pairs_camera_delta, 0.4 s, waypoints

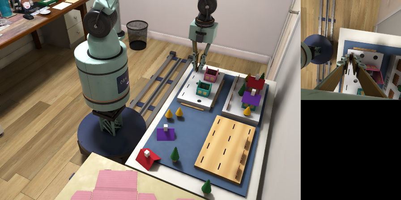R 254 -180 1373, 0 76 66, 90 28 -32, 13. Camera 1629, 0 -75 -66

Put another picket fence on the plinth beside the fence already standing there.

position x=+0 y=-9 z=-10 rotation rx=+0.0 ry=+0.0 rz=-0.1 grip=+3
